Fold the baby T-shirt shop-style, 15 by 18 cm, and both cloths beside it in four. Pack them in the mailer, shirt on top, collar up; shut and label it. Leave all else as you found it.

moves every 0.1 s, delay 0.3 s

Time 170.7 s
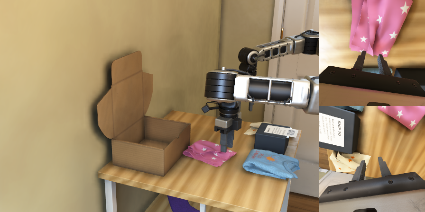C520 R583633611500600500400500501037e649570636 L558654564500600500561500579036e540574498

R513498512500517500500 L497503497501500500491
R512499511500517500500 L497500496
R512500510500517500500 L497500496500500500492
R512500510500517500500 L496500496500500500493
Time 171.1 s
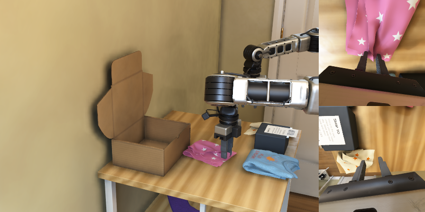C520 R589632617500600500404500527037e656569640 L558660564500600500562500578016e540577500

R512500510500517499500 L496500496500500500495
R512500509500517499500 L497500496
R512501508500517500500 L498500497
R512501509500517500500 L499501498
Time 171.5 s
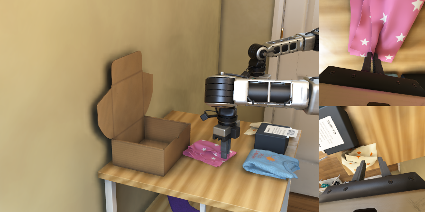C520 R594632621499600500414499551037e662569643 L556660562500600500562500578007e539578498

R513501508500517500500
R513501507500517500500 L499500498504500497500
R513501507500517500500e514497503 L497498497509500493500
R512501507500517500500e512496502 L497498496512500489500
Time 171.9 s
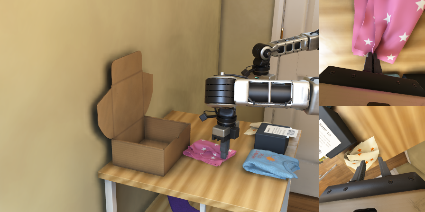C520 R599632625500600500430500572037e668568644 L556660561500600500562500578002e539577497

R512501506500517500500 L497499495514500488500
R512501506500518500500 L496500494514500488500
R512501506500518500500 L495500494514500489500
R512502505500517499500 L495500495514499489500
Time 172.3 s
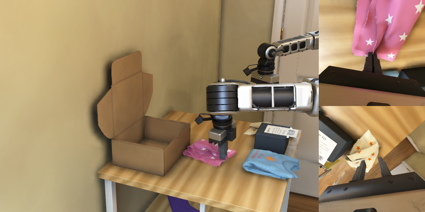C520 R605632628500600500451500587037e674568646 L555659560512598514561482577002e539579487

R512502504500517499500 L496499495514499488500
R511501504500517500500 L496500496513500489500
R509501504500516500500 L497500497511500492500
R505501502500510500500 L498500498507500496500
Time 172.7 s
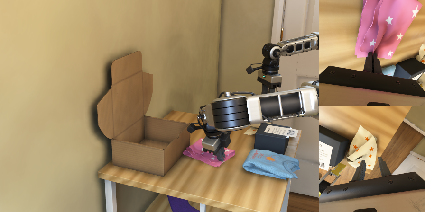C520 R610633631500600500477500597037e679568647 L553659557528590535555456570002e542584473

hold
R500500500
hold
R501500500500501500500 L501500500500500500512
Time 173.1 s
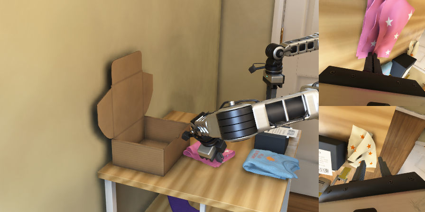C520 R614633632500600500496500600037e683568647 L551659556536581546550441563002e544587465

R504501501500507500500 L502498502
R507502502500514500500 L503498503499500500503e498496504
R508502501500517500500 L500498500498500501500
R508502501500517500500 L496499495497500502500
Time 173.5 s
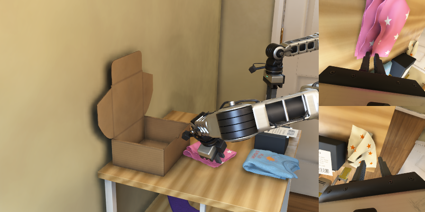C520 R614633632500600500498500600037e683568647 L552659556536581546550441563014e544587465

R508502501500517500500 L493500490494500505500
R508503501500517500500 L490501488490500508500
R508504501500517500500e507499500 L489499487488500509500
R507504501500517500500e507499500 L491495488488500509505
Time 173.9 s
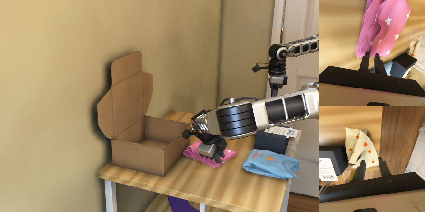C520 R617634632500600500523500597037e687569648 L551658555534583543552445565016e544585466

R507504501500517500500e507500500 L493487494490500508500
R507505501500517500500e506501500 L497482500492499507507
R506505501500517500500 L501478506492499507500
R506505500500517500500 L503478510491499507500
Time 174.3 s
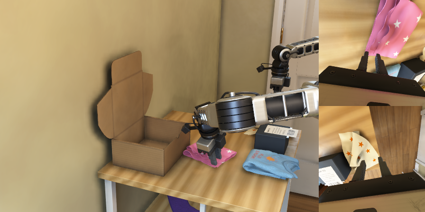C520 R621636633500600500547500588037e690569648 L547657550522593528558464573021e544582467

R507506500500518500500 L508483518492499505500
R507506500500518500500 L514489526494499504500
R506507501500517500500 L519493534496499503500
R506507501500517500500 L522494539497499503503e497492548
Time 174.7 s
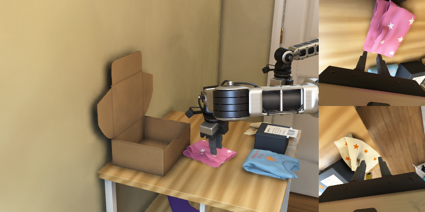C520 R624638633500600500569500572037e693570648 L547647553512598517559479578028e542577473

R506507500499517500500 L525496542497499503500e501492553
R506508499499517500500 L526497544497499503500e506494557
R506508499500517500500 L526499542496499502500e510495554
R505507500500517500500 L525499540497499502500
